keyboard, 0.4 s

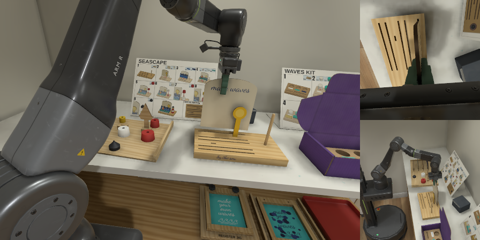R 169 173 661, 0 100 0, 9 0 100, 5. Base. Camera 377, 2 41 91, 100 -5 0

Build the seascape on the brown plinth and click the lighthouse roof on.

> f8 x5
